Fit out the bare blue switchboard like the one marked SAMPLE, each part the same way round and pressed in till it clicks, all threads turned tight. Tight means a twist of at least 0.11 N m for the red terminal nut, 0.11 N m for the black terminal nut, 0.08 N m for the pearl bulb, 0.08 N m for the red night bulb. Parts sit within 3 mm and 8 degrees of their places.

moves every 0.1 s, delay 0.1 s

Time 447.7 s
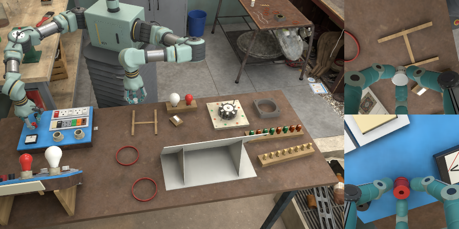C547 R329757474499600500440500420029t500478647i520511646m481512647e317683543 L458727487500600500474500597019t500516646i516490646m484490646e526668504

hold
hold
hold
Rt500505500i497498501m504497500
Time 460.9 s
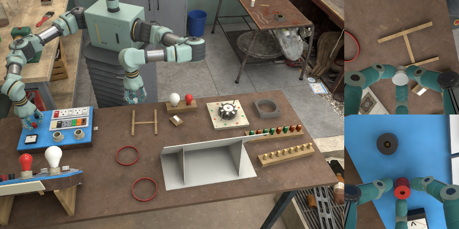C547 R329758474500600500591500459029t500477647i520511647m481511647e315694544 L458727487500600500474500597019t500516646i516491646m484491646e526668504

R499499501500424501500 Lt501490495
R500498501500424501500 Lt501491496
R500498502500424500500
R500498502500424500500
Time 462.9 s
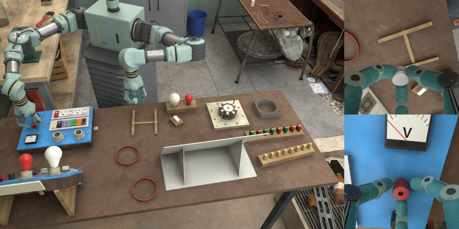C547 R329758474500600500404500527029t500477647i520511647m481511647e316685543 L458727487500600500474500597019t500516646i516491646m484491646e526668504

Rt500505500i496498500m504497500 Lt501491496
Rt500506500i495498500m505497500 Lt501491496
Rt500506500i495497500 Lt501491496
Rt500506500i495497500m505497500 Lt501491496
Rt500501499i495497499m501500499 Lt501491496
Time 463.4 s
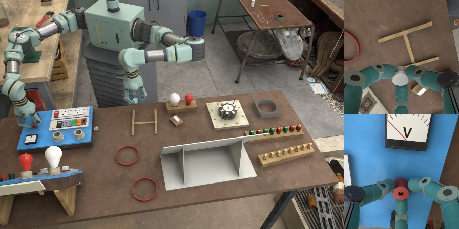C547 R329758474500600500404500527020t500482648i515509647m484509647e316685543 L458727487500600500474500597019t500516646i516491646m484491646e526668504

Rt500503499i499499500m502498499 Lt501491496
Rt500508496i493496496m508495495 Lt501490496m511506495
Rt500512495i489494494m514492493 Lt501490496
R500499501500504500500t500512495i488493493m514492493 Lt501490496
R500499502500524500500 Lt501491495
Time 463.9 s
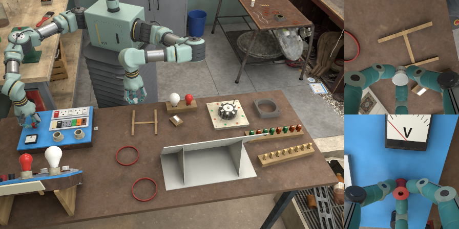C547 R329758474500600500404500527017t500483647i513508647m485509647e316685543 L458727487500600500474500597019t500516646i516491646m484491646e526668504

R500499502500547500500m512492494e502510497 Lt501491495
R500499502500566500500m512491494
R500499502500575500500
R500499502500579500500t500512495m513490493
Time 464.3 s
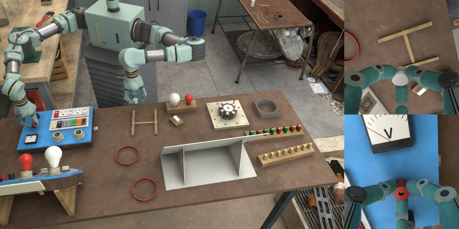C547 R329758474500600500427500568017t500484647i513508646m486509647e316687543 L458727487500600500474500597019t500516646i516490646m484491646e526668504

R500499502499580500500t500513494i487492492m514489491
R500499501499581500500t500514493i485491491m515488490
R500499501499581500500t500515493i484490491m516488490
R500499501500581500500
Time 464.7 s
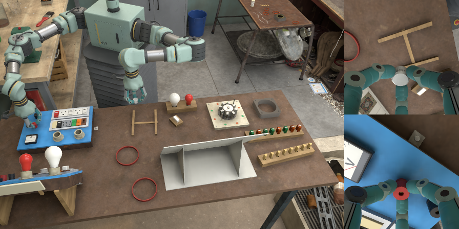C547 R329758474500600500503500600016t500484647i513508646m486509647e315689544 L458727487500600500474500597019t500516646i516490646m484491646e526668504

R500499501500581500500t500514493
R500499501500581500500
R500499501500581500500
R500498501499581500500
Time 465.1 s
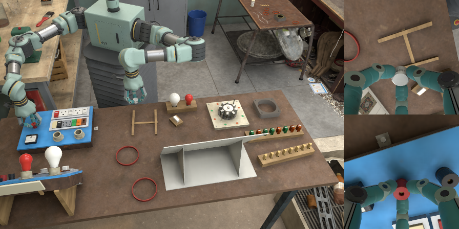C547 R329758474500600500577500563016t500484647i513508647m486510647e316691544 L458727487500600500474500597019t500516646i516490646m484491646e526668504

R500498501499581500500i484490490m515486490
R499498502499581500500t500512494i485493492m511486492
R499499502500577499500t500514493i482494490m511484491
R500499503500557499500i479496489
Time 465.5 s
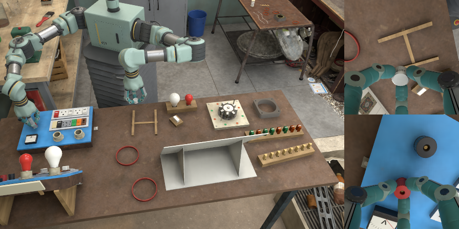C547 R329758474499600500599501483016t500484647i517504647m488510646e315694544 L458727487500600500474500597019t500516646i516490646m484491646e526668504

R500499502500534500500t500510495i483502493m507487494
R500498501500516500500t500511495i481503493m507483493
Rt500512495i479504492m508481492
Rt500513494i477503491m510479491
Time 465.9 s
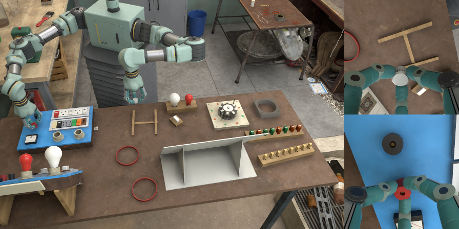C547 R329758474500600500585500447016t500485646i516502646m489512646e315695544 L458727487500600500474500597019t500516646i516490646m484491646e526668504

Ri477504490m509479490
Rt500510495i483500493m510486493
Rt500503498i494501498m503495498
Rt500499500i501500500m500501500
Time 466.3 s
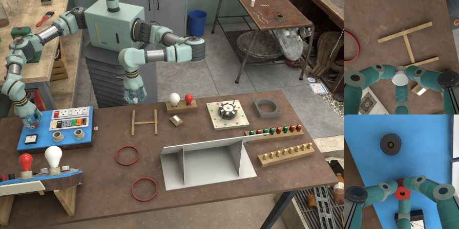C547 R329758474500600500584500446017t500484647i517501646m489513646e315695544 L458727487500600500474500597019t500516646i516490646m484491646e526668504

Rt500498500i502501500m498501500
Rt500497500i502502500m497501500
Rt500496500i503503500m496501500
Rt500493500i505507500m493501500
R500499502t500495500i503509500m494499500
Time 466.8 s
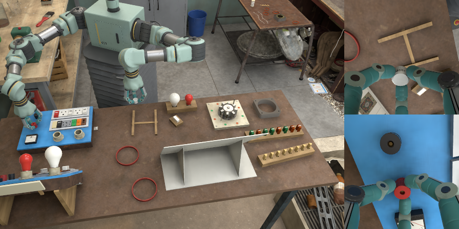C547 R329758474500600500584500446024t500480647i520503646m486514646e315695544 L458727487500600500474500597019t500516646i516490646m484491646e526668504

Ri500507500m495499500
Rm497499500
R500498502500499500500m498499500 L497499501t501491496m512505494
R500490502500495500500i499501500 L484502500
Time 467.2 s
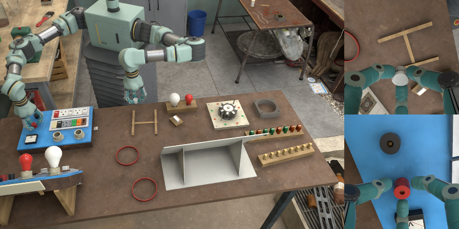C547 R329758474500600500584500446032t500476647i521511646m480513646e315695544 L458727487500600500474500597019t500516646i516490646m484491646e526668504

R500480502500491500500 L467505498
R500463502500485500500 L447509496
R499449502500481500500 L432512494
R499438504500479500500 L422514494
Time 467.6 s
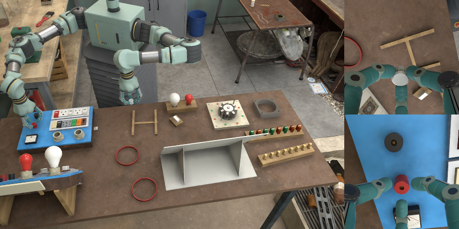C547 R329752474500600500589500455032t500476647i521512646m479512646e315689544 L448729486500600501474500597019t500516646i516491646m484490646e514667497

R499434509500478500500 L418515494
R498437523500477500500 L417516494
R496444539500477500500 L417516494
R494460558500477499500e462479541 L417516494
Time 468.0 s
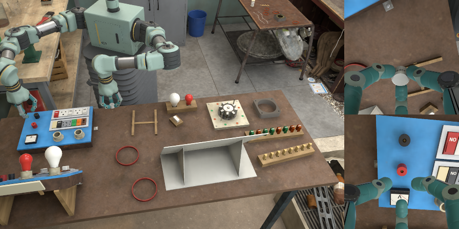C547 R329732477499600500597500477032t500476647i521512646m479512646e312676548 L423734483501600501474499597019t500516646i516491646m484490646e489669488

R493476572500477499500e455490550 L417515494
R493489581501477499500 L417515494498501500500
R493494584501476500500 L417516494
R493498586501476500500 L419516494
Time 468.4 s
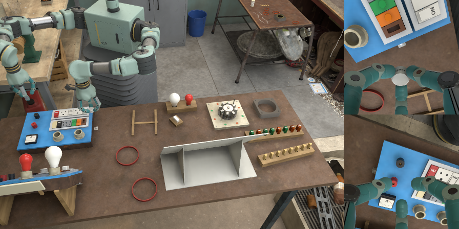C547 R327724498500600499600500501032t500476647i521512646m479512646e297673566 L397739481501600500474500597019t500516646i516491646m484490646e463672487

R493499586501477500500 L424518494
R494500584501477500500 L436522494
R495501580501477500500 L451526496
R496504567501479500500 L471526497
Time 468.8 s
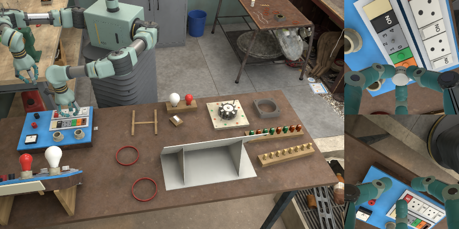C547 R324724524500600499596500526032t500476647i521512646m479512646e287674587 L374745479502600500475501597019t500516646i516491646m484490646e440677491

R498507552501483500500 L487522498
R500506532501488500500 L496514499
hold
hold
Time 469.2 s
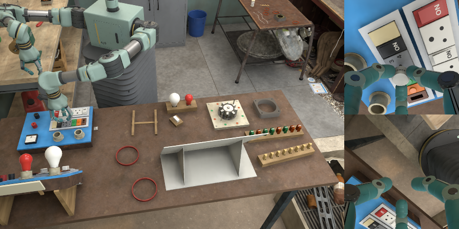C547 R323726540500600500590500543032t500476647i521512646m479512646e284676597 L368752479501600499475501597019t500516646i516491646m484490646e436682492

hold
hold
hold
R501499501
hold
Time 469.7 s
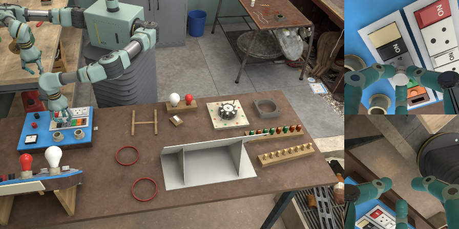C547 R323727541500600500590500544032t500476647i521512646m479512646e284676598 L368752479501600499475501597019t500516646i516491646m484490646e436682492

R502499500 L504499500
R503499500
hold
Lt501491496m511507494
hold
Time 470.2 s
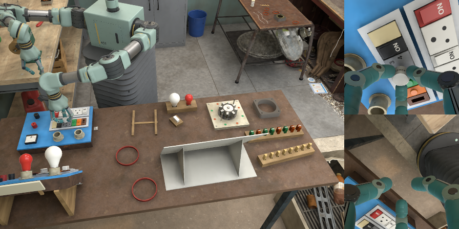C547 R323727540500600500590500544032t500476647i521512646m479512646e284676597 L369753479501600499475501597019t500516646i516491646m484490646e437682492

hold
hold
L502500501501499501500
L502502501
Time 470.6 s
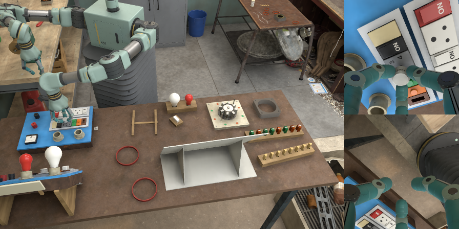C547 R323727540500600500590500544032t500476647i521512646m479512646e284676597 L369753479501600499475501597019t500516646i516491646m484491646e437682492

L502503501
L501504501500500500500
L501504501
L501505501
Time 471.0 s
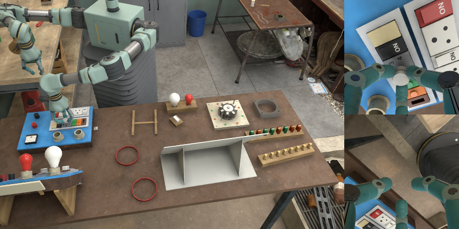C547 R323727540500600500590500544032t500476647i521512646m479512646e284676597 L369754479500600500474500597019t500516646i516491646m484491646e437683492

L502504501
L502504501
hold
L502501501
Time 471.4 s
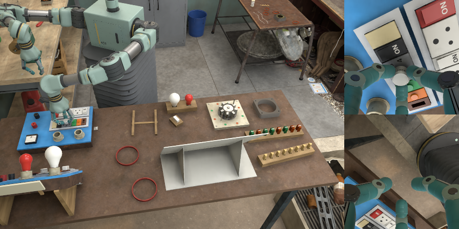C547 R323727540500600500590500544032t500476647i521512646m479512646e284676597 L369756479501600500474500597019t500516646i516491646m484491646e437684492

hold
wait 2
Lt501495498i493504497m506503498
Lt500501500i499500500m501500500
Lt500502500i501499500m499499500
